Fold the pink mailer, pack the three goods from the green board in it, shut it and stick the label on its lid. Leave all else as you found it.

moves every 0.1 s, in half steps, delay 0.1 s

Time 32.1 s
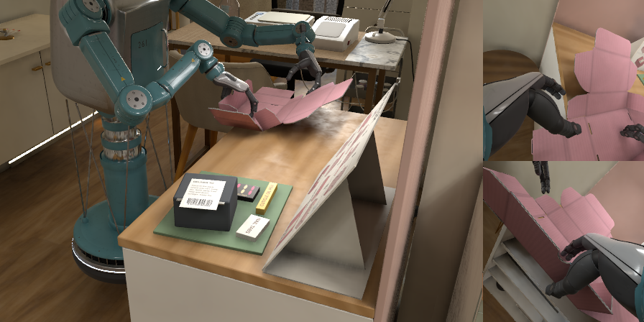C528 R500661642508599494597491480069t515505625i521590626m504588625e427638596 L552652678442545432421449534070t515496624i521411625m504410625e496626753

Ri500496500 L483510454
L467508473501500494500
L453508500498502481500
L453506515496502467500
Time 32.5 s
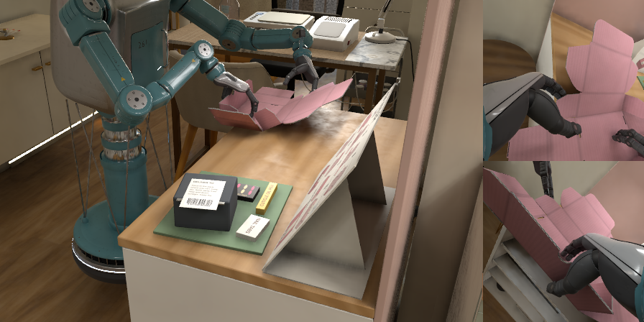C528 R500661642508599494598491480065t515508625i521589625m504587625e427638596 L545654672444545431420450532070t515496624i521411625m504410625e492631753

Rt500499500i500498500 L463502518492504455500
Rt500498500i500499500 L469498512489506452500e453526559
Rt500497500m500501500 L469494510492506455500e455518552
L467486501495508463500
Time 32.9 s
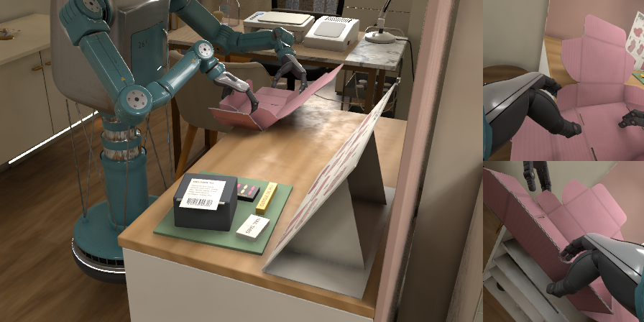C528 R500661642508600494598491480067t515506624i521589625m504587625e427638596 L539654675457556429410477536071t515496624i521409625m504410625e484636763

Rt501498500i500500501 L466474489498512473500i500502501
L466472474500514482500i501503501
L468476461503514487500
L472484494502510496500
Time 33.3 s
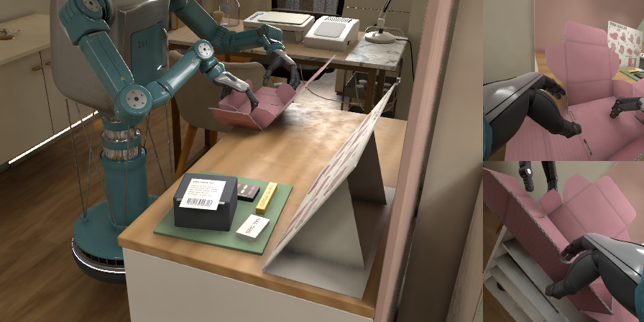C528 R500661642508600494598491480071t515503624i521589626m504588625e426638596 L530648671463564432411496545070t515496624i521411626m504410625e480638767

Rt500502500i500499500 L476492553501504507500
Rt500503500i500498500m500499500 L471500591500502516500
Rt500504500 L459504595500500516500
Rt500502500 L443508585500500513500i500499499
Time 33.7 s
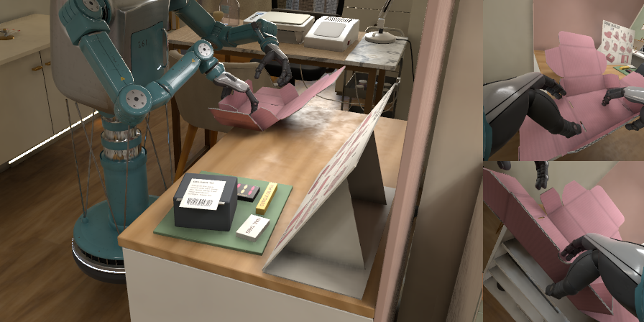C528 R500661642508599494598491480070t515504624i521589625m504588625e426638596 L524647684458562433412490546070t515496624i522412626m504410625e477636776

Ri500499500 L430512578500500513500
Rt500499500m501500500 L420518563500498510500
Rm501500501 L411526546501496507500
L420528506500496503500
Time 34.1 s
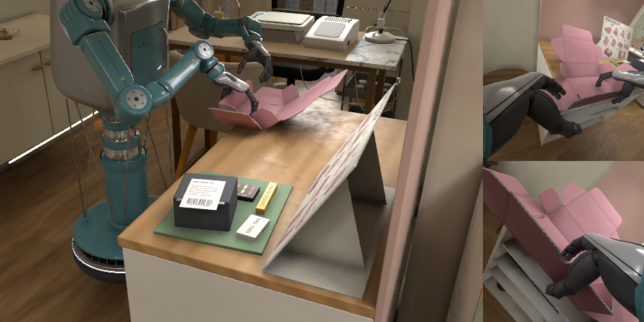C528 R500661642508600494598491480070t515504624i521589625m504588624e426638596 L505650700455558432412484544070t515496624i522411625m504410625e458628798

Rt500499501i500500501 L442524457497498497500
Rm500500501 L485516440498502494500
L534506457499510496500
Rt500503500i500498500 L561502464500514497500
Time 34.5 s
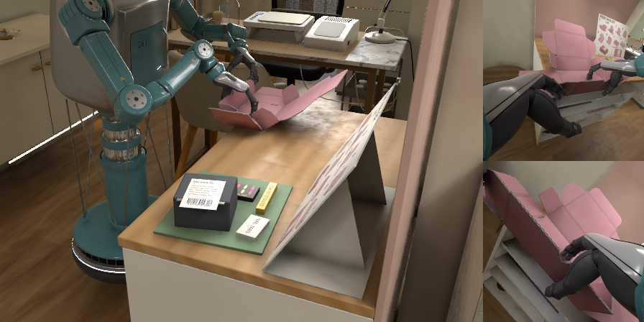C528 R500661642508599494598491480073t515502625i521590626m504589625e426638596 L499653692457559432412487545070t515496624i522411625m504411625e455633796

Rt501508500i500495500m500498500 L559500455502516496500
Ri500496500 L540498442502516496500
L518498434502514496500
L494502433502504493500i500497501
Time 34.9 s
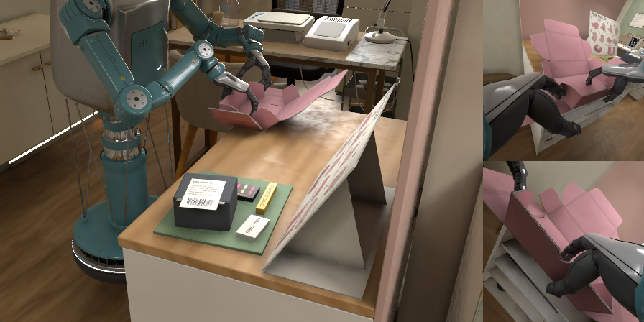C528 R500661642508599494598491480066t515507625i521589625m504588625e426638596 L508653682450560438417489555069t515496624i521413625m504411625e468636784

L472504437504490492500e493532457
L454504450506482492500e471538467
Rt500499500i500498500 L440506464506480492500
Rt500498500m500500501 L472506497493490495500
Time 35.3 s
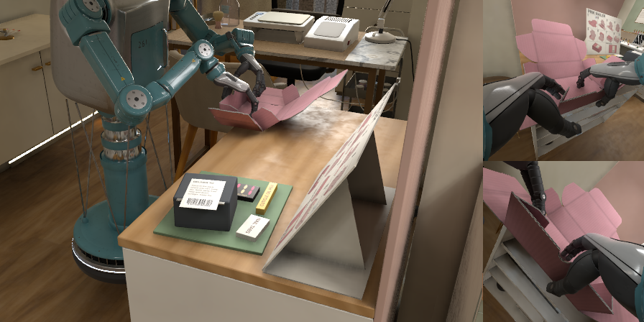C528 R500661642508600494598491480065t515508625i521589625m504588625e426638596 L499654670460566436412492547071t515496624i521409626m504411625e466645773

Rt500497500i500499500 L527508540477506501500
Rm500500501 L551510572470510504500
Rt500498500i500499501 L538510588469502507500i500501499
L506512593472490510500
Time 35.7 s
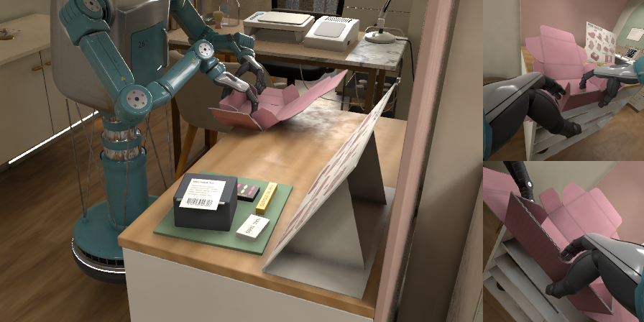C528 R500661642508600494598491480069t515504624i521589625m504588625e427638596 L504654679457554428414499551071t515496624i521409626m504411625e463640783

L481514593473482511500i500501500
L472520590473474511500e382494542
L476528584472466513500
Ri501500500 L485540561470468511500
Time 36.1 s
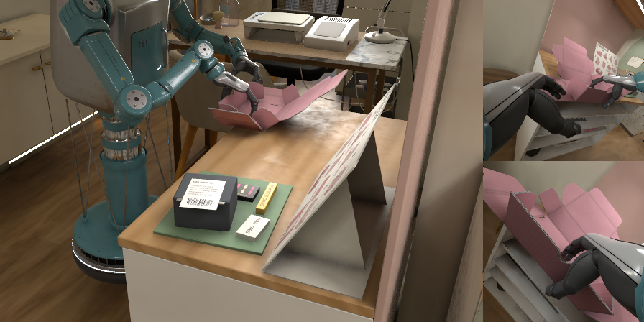C528 R500661642508599494598491480071t515503624i521589625m504588625e426638596 L501657699466535413407501537070t515496624i521411626m504411625e446634797

L493548526474474509500
L498552501477480506500
L501552494478482505500
L520538486483486504500
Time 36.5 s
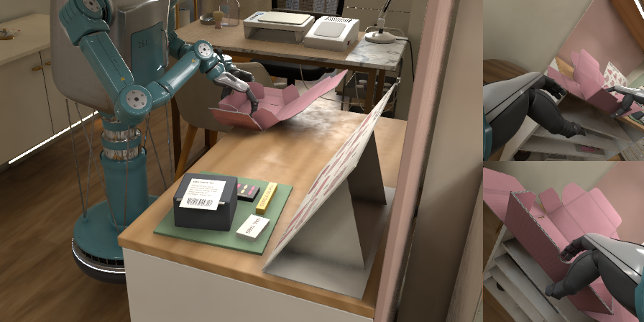C528 R500661642508599494597491480071t515503624i521590625m504588625e426638596 L500666704482516403402501518070t515496624i521411626m504411625e424643787

L549518475490492503500
L554486477500502500500
L533452486510514500500
L515430490517524496500e580454579
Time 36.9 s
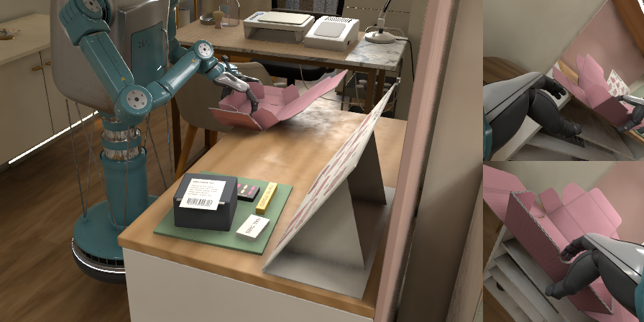C528 R500661642508599494597491480071t515503624i521590625m504588625e427638596 L509664700483512402402500518070t515496624i521411626m504411625e430648782

L509426482522532495500
L507430471525538493500
Rt500499500 L504434461525542490500i500499499
L502454467519532492500
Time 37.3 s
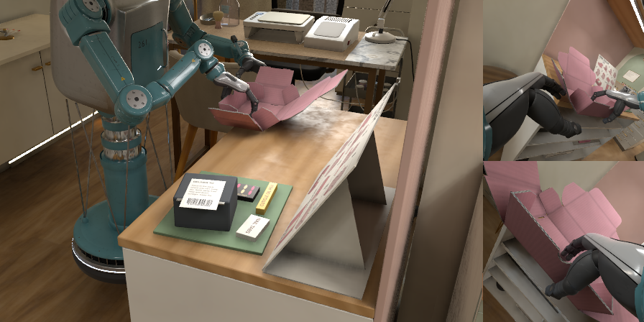C528 R500661642508599494597491480072t515503624i521590625m504588625e426638596 L509650695459530414410501543070t515496624i521412625m504411625e453635794

L502480483510514497500
Rt500501500
Rt500503500i500499500 Li501499500
hold
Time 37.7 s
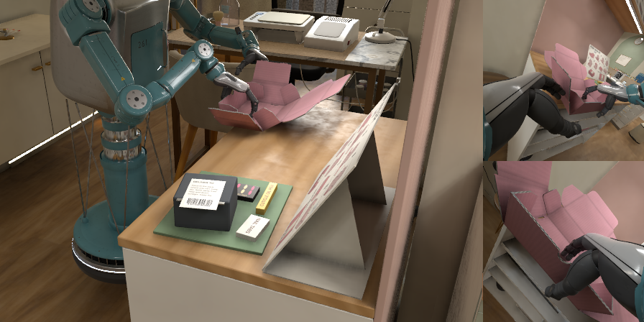C528 R500661642508599494597491480071t515503624i521590625m504588625e427638596 L508647693454535418413500549070t515496624i520411625m504411625e458633795

Li502499501
L509504495
Rt500500501 L535508482507500505500
L560514466510500510500
Ri500499501m500500501 L572516459512498511500
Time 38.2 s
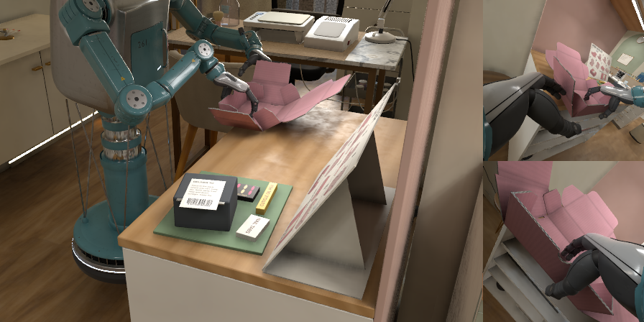C528 R500661642508599494598491480072t515502625i521590625m504588625e427638596 L515649690453536419413495548070t515496624i522411626m504411625e464633791

Rt500502500 L571518457514498511500
Rt500507500i500496500m500498500 L570518459514498511500
Rt500507500m500498500 L571518457513498510500i500498499
Ri500496500 L571518457513498510500
